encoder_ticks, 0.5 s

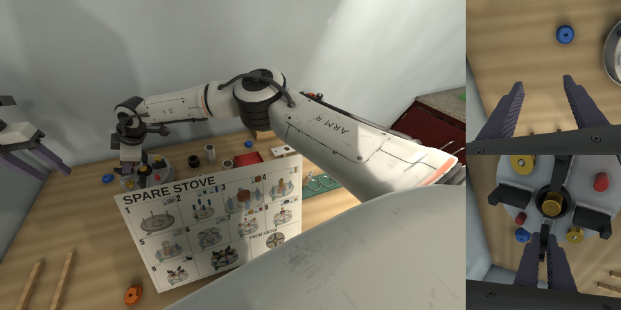R joints 91 -8 -109 50 -69 45 -35, 587 174 933, 21 47 -86, -98 9 -19, 11. L joints 101 34 -114 48 109 -83 4, 612 361 976, 0 0 -100, -12 -99 0, 60. Torso joints 401. Base. Head -24 49. Camera 142 -32 1367, 60 -27 -75, -41 -91 0
3084,1959,803,2622,1259,2563,1650,11,3192,2433,750,2595,3283,1109,2096,60,401,0,0,2048,1775,2602

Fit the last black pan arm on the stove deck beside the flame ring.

3082,1961,794,2630,1250,2551,1672,0,3192,2434,750,2595,3283,1109,2096,60,401,0,0,2048,1776,2601
